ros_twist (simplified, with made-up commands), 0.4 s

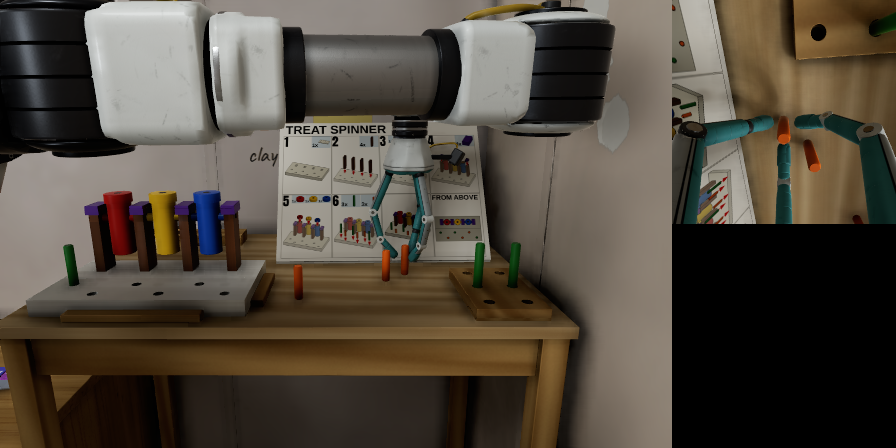R 477 -494 43, 0 0 -100, -87 50 0, 27, tips 0 -20 200, 17 10 199, -18 10 199. Camera -298 -439 287, 97 9 -24, 9 -100 -1

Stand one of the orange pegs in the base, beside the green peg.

twist: {linear: {x: 0.000, y: 0.003, z: -0.001}, angular: {x: 0.00, y: 0.00, z: 0.00}}
gripper: {position: 0.025}
thumb: {thumb_x: 0.000, thumb_y: 0.007, thumb_z: 0.000}
index: {index_x: -0.003, index_y: -0.003, index_z: 0.000}
middle: {middle_x: 0.005, middle_y: -0.002, middle_z: 0.000}
